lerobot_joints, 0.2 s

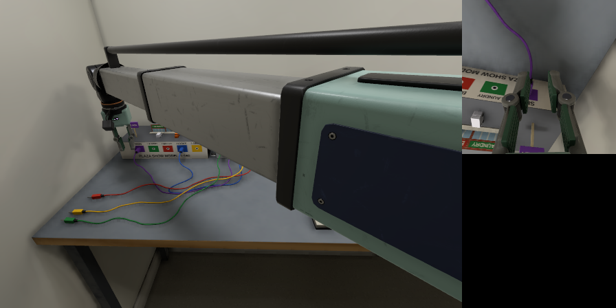R joints 45 88 248 254 -2 -84 29, 734 -698 92, 2 -8 -100, 96 28 0, 22. Torso joints 666. Base. Camera 333 -55 421, 6 -87 -49, -100 -5 -3
{"j1.pos": 45.0, "j2.pos": 87.8, "j3.pos": 247.5, "j4.pos": 254.0, "j5.pos": -2.1, "j6.pos": -83.7, "j7.pos": 29.0, "grip.pos": 23, "t1.pos": 665.7, "forward.pos": 0.0, "left.pos": 0.0, "turn_left.pos": 0.0}

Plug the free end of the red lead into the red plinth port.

{"j1.pos": 43.8, "j2.pos": 87.9, "j3.pos": 239.3, "j4.pos": 245.8, "j5.pos": -1.3, "j6.pos": -83.4, "j7.pos": 17.7, "grip.pos": 23, "t1.pos": 665.7, "forward.pos": 0.0, "left.pos": 0.0, "turn_left.pos": 0.0}
